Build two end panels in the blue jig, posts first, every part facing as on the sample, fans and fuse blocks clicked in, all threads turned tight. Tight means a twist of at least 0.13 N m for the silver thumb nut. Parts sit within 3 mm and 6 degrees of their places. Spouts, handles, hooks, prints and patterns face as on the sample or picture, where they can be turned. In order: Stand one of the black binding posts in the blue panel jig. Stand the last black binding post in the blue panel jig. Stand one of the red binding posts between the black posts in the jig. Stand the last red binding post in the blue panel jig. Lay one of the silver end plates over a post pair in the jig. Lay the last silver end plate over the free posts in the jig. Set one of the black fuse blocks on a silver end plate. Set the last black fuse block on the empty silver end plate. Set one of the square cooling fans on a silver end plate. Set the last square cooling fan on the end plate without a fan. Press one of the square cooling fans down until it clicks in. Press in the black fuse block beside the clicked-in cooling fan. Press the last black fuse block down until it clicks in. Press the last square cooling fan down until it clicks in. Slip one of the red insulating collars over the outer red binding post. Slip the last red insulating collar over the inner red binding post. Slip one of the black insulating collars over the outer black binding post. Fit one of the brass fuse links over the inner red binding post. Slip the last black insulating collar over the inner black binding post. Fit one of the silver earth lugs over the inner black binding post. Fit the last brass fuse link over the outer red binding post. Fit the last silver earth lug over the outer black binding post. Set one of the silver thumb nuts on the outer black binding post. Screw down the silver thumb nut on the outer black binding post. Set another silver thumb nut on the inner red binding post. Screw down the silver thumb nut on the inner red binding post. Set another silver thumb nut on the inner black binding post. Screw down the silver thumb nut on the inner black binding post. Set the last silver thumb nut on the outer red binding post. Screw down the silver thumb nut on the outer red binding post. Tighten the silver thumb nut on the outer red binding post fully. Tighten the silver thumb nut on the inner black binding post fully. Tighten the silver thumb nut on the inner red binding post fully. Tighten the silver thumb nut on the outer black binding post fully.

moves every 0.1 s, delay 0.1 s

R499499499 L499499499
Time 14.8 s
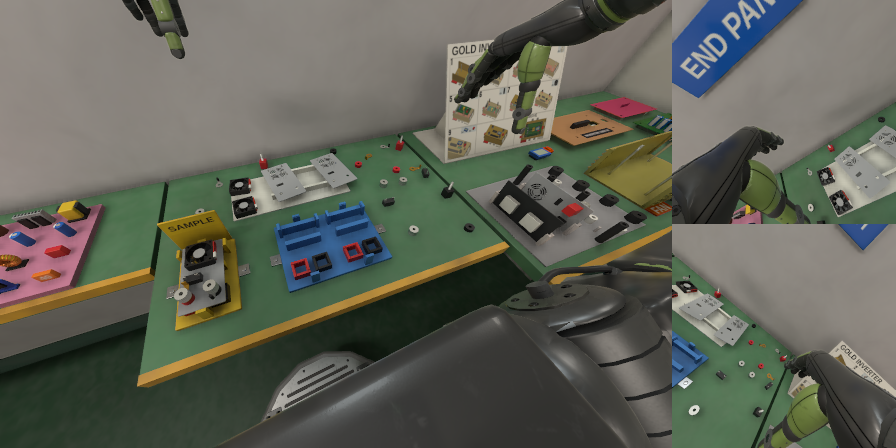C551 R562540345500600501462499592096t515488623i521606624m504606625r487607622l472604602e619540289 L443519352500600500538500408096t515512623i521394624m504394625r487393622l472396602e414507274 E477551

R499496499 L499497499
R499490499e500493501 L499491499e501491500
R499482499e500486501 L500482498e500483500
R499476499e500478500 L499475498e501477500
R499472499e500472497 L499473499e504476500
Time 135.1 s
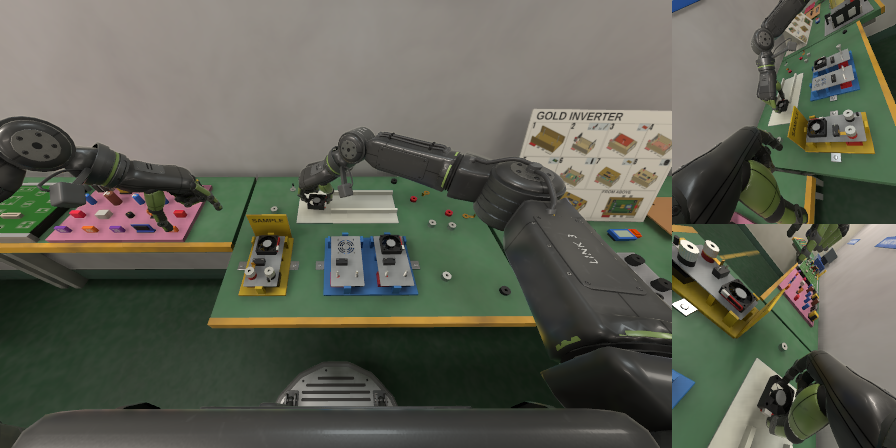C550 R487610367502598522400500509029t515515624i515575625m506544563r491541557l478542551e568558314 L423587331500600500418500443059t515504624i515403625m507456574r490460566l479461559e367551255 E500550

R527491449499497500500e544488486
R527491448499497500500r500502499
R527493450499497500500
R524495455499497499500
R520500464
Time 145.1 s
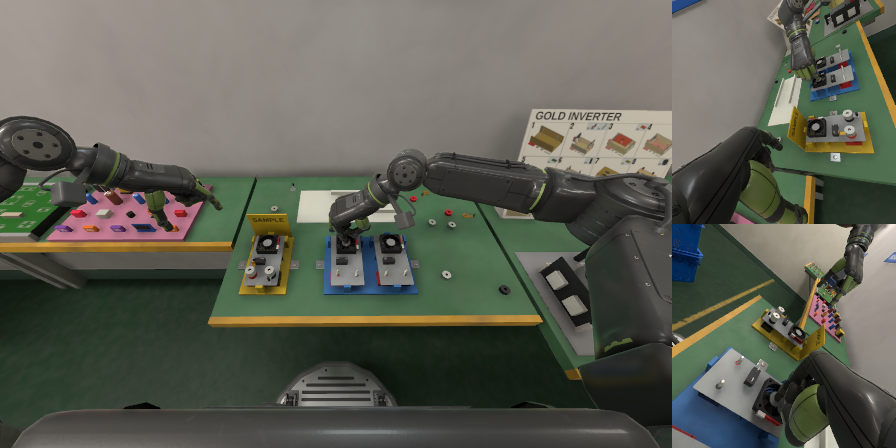C549 R506608333498600501400498501000t521544581i518547624m506544574r490540566l478539560e597555303 L423587332500600500418500443059t515504624i515403625m507456574r490460566l479461559e367551256 E500550

R498477482i499504502
R494481474i500498500
R493493469i501495499
R495504478i501496499e500496500
R498508490
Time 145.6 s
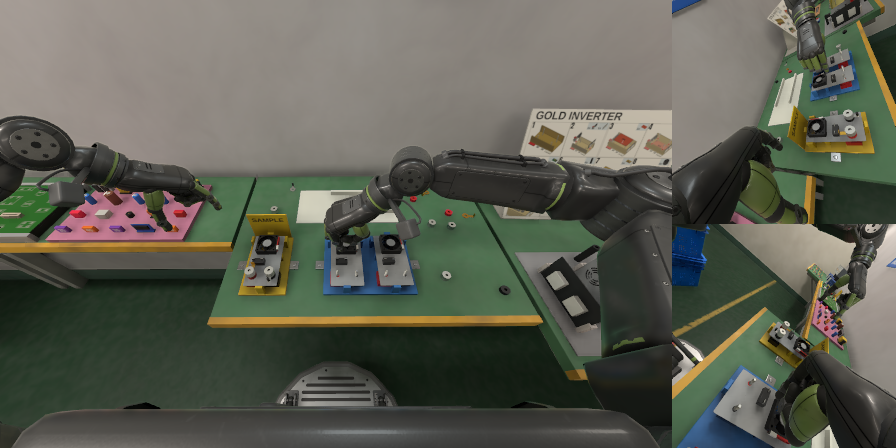C549 R503603322499600501400499501000t521544581i517549625m506544574r490540566l478539560e599551302 L423587331500600500418500443059t515504624i515403625m507456574r490460566l479461559e367551256 E500550

R500506497500500500500
hold
hold
hold
R501503499
R502507499
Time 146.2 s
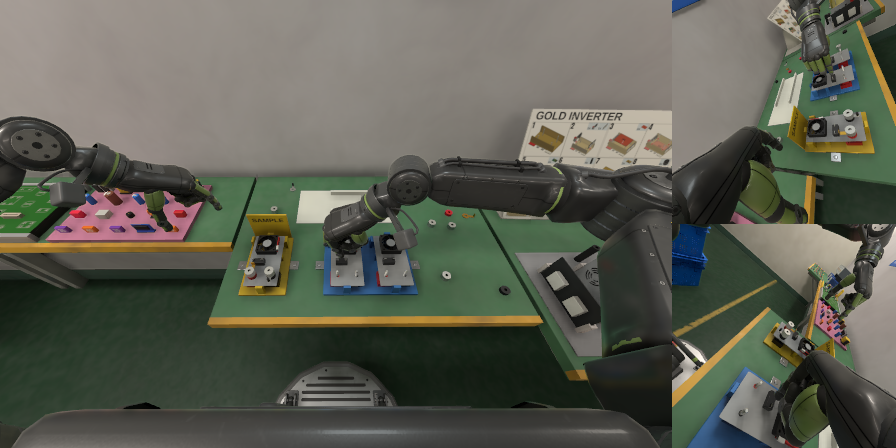C549 R503606321499600501400499501000t521544581i518548625m506544574r490540566l478539560e599552302 L423587331500600500418500443059t515504624i515403625m507456574r490460566l479461559e367551255 E500550

R502508499
R501507500
R501506500
R501506499
R501507499
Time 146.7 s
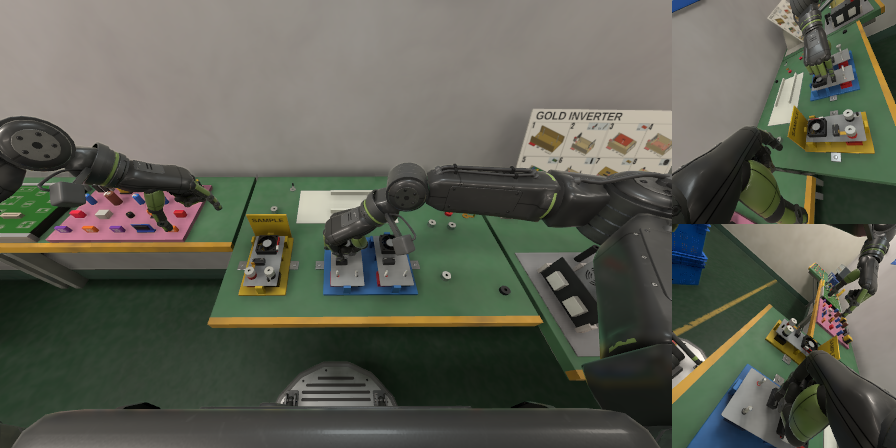C549 R503609321499600501400499501000t521544581i518546624m506544574r490540566l478539560e599554302 L423587331500600500418500443059t515504624i515403625m507456574r490460566l479461559e367551256 E500550

R502510499i499502501
R503513499
R503514499
R504516499i499504501
R504517499i498507502
